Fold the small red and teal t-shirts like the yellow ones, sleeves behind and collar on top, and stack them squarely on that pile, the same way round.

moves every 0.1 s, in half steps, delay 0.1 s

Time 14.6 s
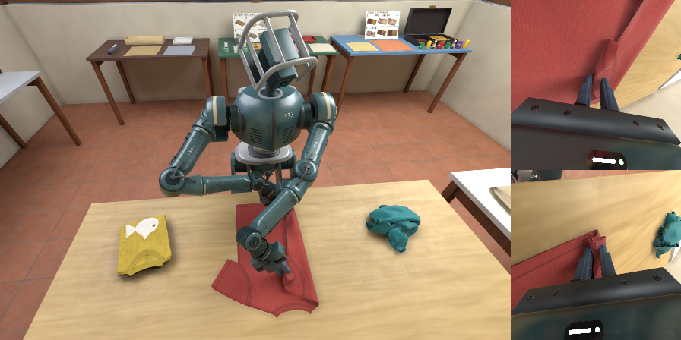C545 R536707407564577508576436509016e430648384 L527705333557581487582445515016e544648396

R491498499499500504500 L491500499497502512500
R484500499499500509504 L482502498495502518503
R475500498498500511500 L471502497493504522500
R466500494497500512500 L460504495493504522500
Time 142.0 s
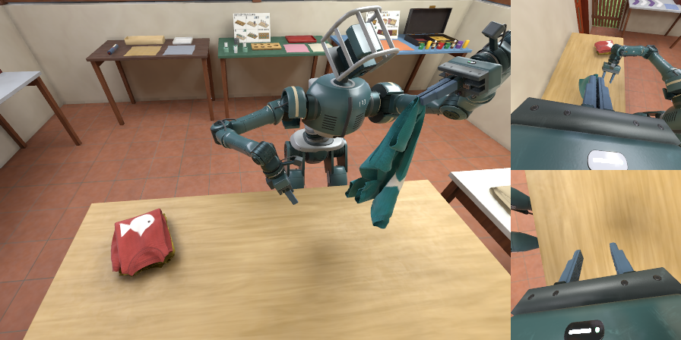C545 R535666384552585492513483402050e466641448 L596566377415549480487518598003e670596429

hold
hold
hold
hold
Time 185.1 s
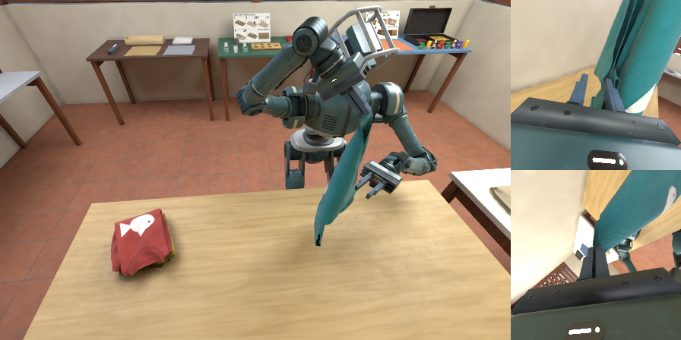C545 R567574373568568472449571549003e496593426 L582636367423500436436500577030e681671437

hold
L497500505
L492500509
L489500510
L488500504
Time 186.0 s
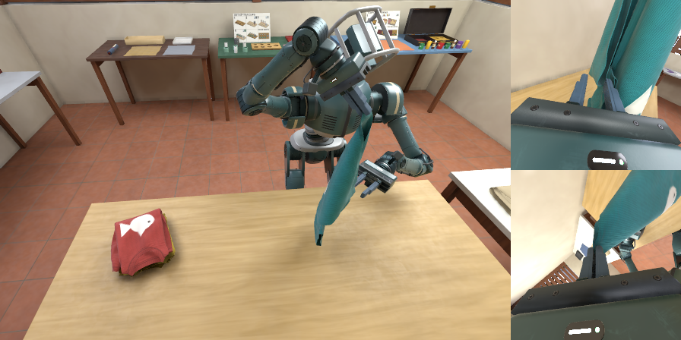C545 R567574373568568472449571549003e496593426 L577637367423500436436500577030e676673435

L480502482
L484502487500500500494e489492491
L493500493
L497500498499500502488
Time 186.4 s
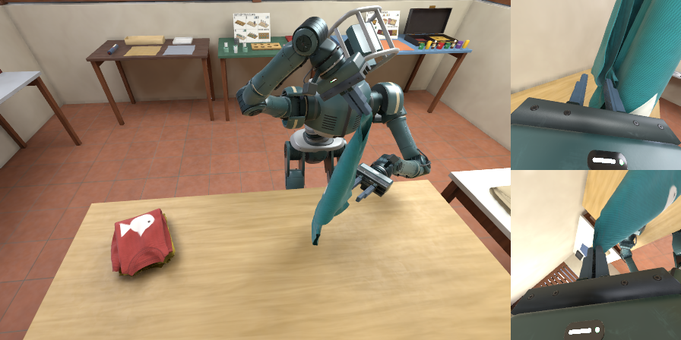C545 R567574373568568472449571549003e496593426 L573637363423500436436500577026e673671433

L496500502
L496500502500500500494
L498498503
L499500504500500500496
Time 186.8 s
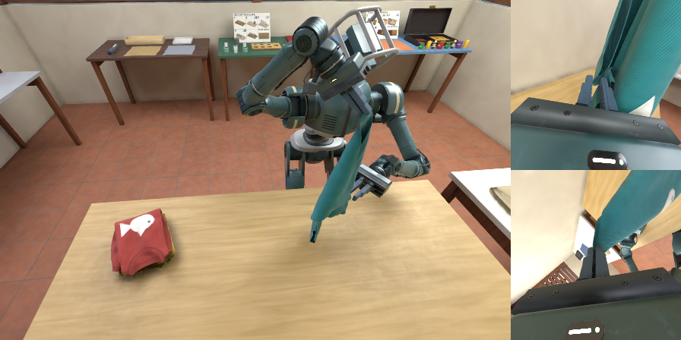C545 R567574373568568472449571549003e496593426 L573637363423500436436500577012e672672433

L499500504
L498500503
hold
hold
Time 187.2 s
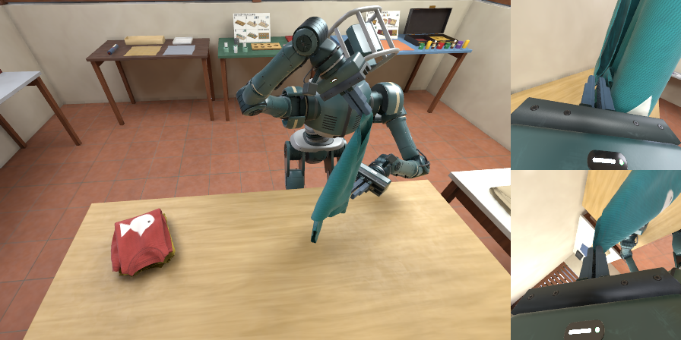C545 R567574373568568472449571549003e496593426 L572637364423500436436500577006e672672433

L500500500500500500495
hold
hold
hold
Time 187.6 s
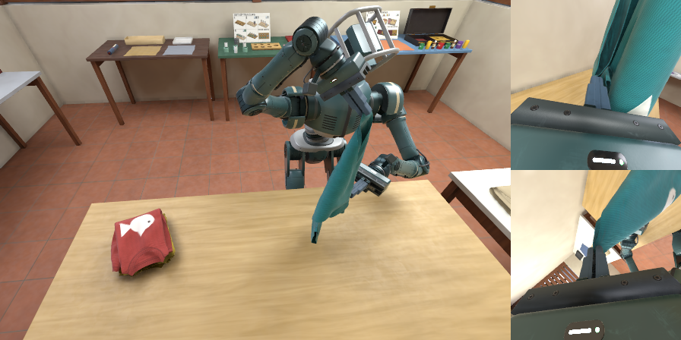C545 R567574373568568472449571549003e496593426 L572637364423500436436500577000e672672433

hold
hold
hold
hold
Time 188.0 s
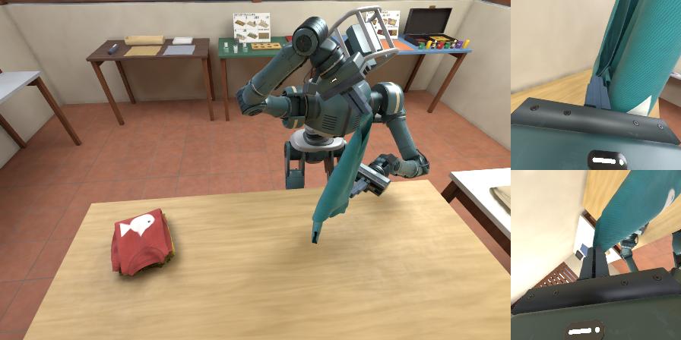C545 R567574373568568472449571549003e496593426 L572637364423500436436500577000e672672433

hold
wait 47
L504500501500500500509
L507500500500500500515
L507500497
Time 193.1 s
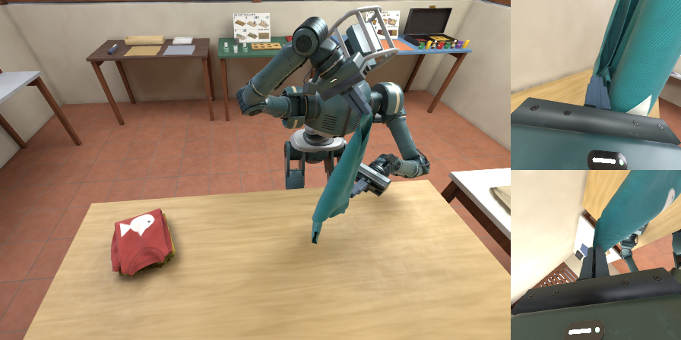C545 R567574373568568472449571549003e496593426 L573637364423500436436500577007e673672434

L504500493500500500515
L503500492
L501500491
L494500484
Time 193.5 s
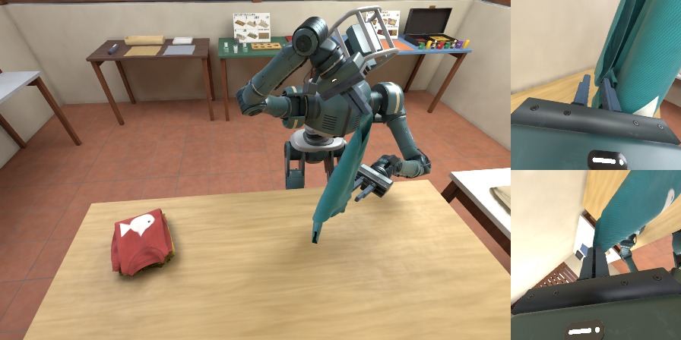C545 R567574373568568472449571549003e496593426 L574637363423500436436500577022e673672433

L484502477
L479504477
L482502481
L490500489
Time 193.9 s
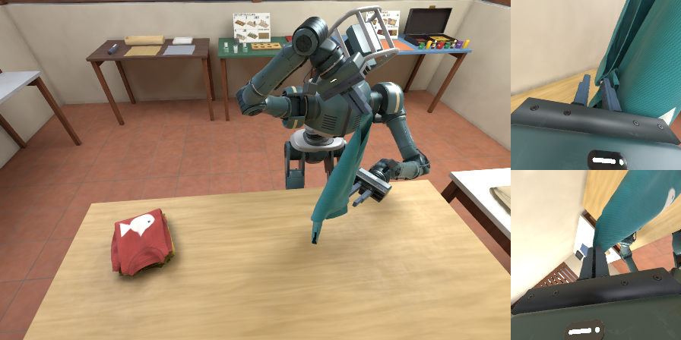C545 R567574373568568472449571549003e496593426 L570637358423500436436500577022e669670431

hold
hold
L500500500
hold
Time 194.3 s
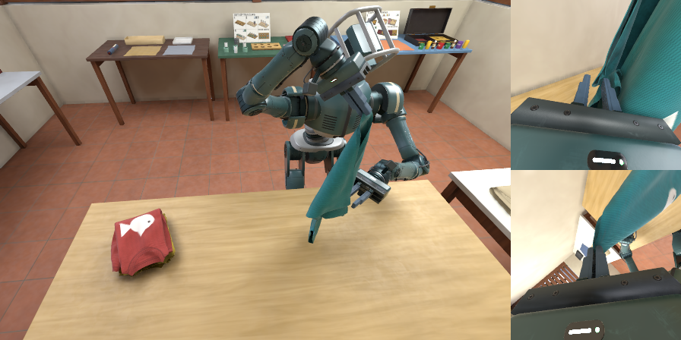C545 R567574373568568472449571549003e496593426 L570637357423500436436500577022e669669430

hold
hold
hold
hold
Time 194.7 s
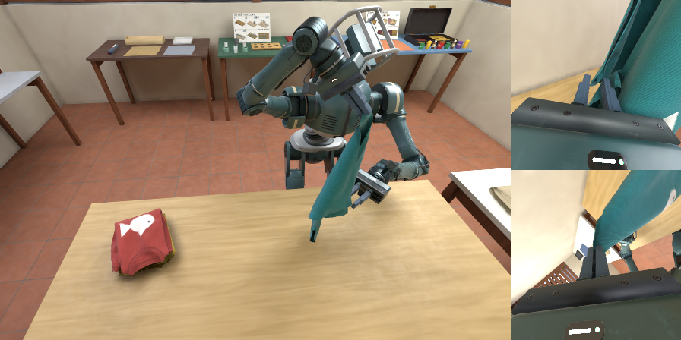C545 R567574373568568472449571549003e496593426 L570637357423500436436500577022e669669430

hold
hold
hold
hold
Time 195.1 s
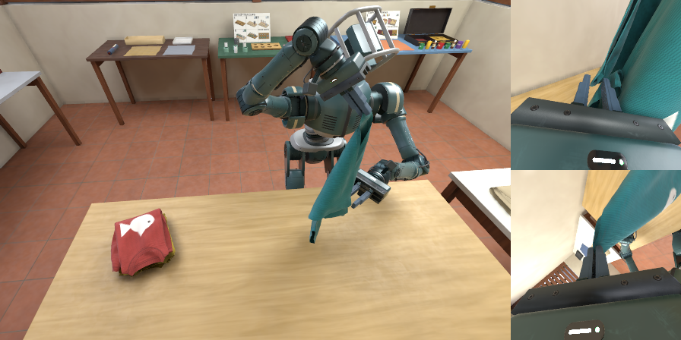C545 R567574373568568472449571549003e496593426 L570637357423500436436500577022e669669430

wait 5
L500500500500500500504
L503500507
L504500512500500500503
L505500511
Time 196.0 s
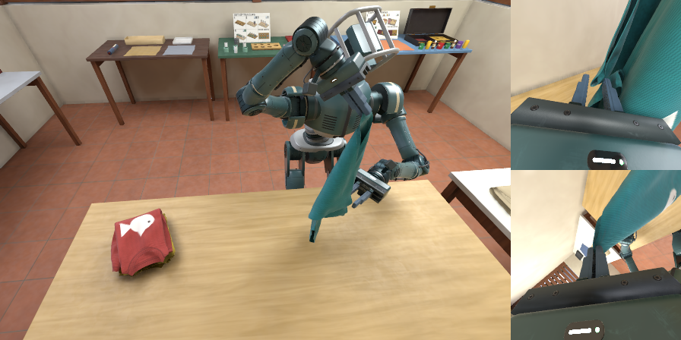C545 R567574373568568472449571549003e496593426 L570637359423500436436500577029e669670431

L503500507500500500503
L501500506
L499500502
L495500497
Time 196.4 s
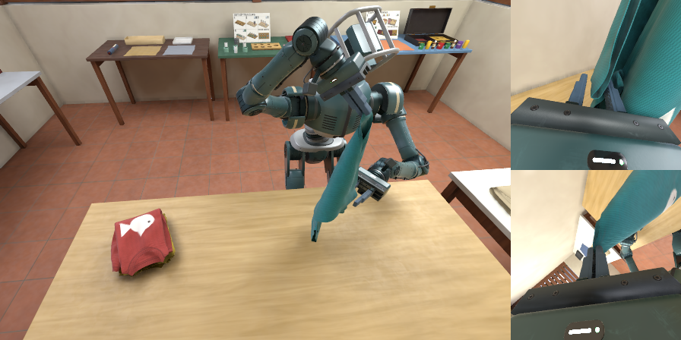C545 R567574373568568472449571549003e496593426 L571637360423500436436500577032e669671432

L488502492
L483502486
L480500482
L484500485
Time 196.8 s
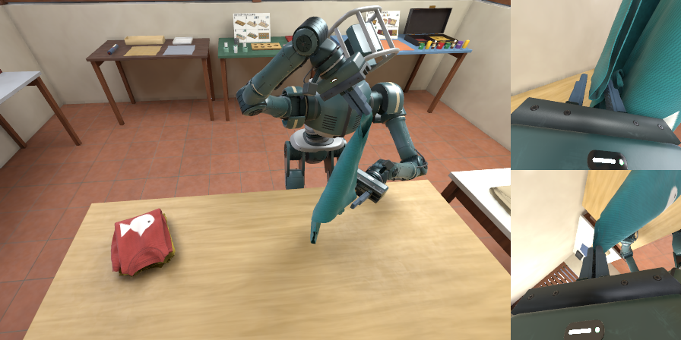C545 R567574373568568472449571549003e496593426 L567637357423500436436500577032e666670430

L488500490
L492500495
hold
hold
